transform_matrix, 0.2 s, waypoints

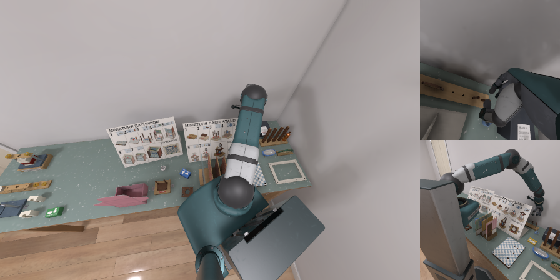R 501 -458 129, -23 25 -94, 64 -69 -34, 10, tips 18 29 106, 18 65 108, 6 44 74. Base. Head -32 56. Camera 1 134 948, 47 -30 -83, -53 -85 0
matrix: 0.733 0.640 -0.230 0.501 0.680 -0.691 0.245 -0.458 -0.002 -0.336 -0.942 0.129; gripper: 0.010; thumb: 0.018 0.029 0.106; index: 0.018 0.065 0.108; middle: 0.006 0.044 0.074
base: 0.000 0.000 0.000
head: -0.564 0.974

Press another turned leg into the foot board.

matrix: 0.733 0.642 -0.225 0.501 0.680 -0.692 0.242 -0.457 0.000 -0.331 -0.944 0.116; thumb: 0.018 0.030 0.106
base: 0.000 0.000 0.001
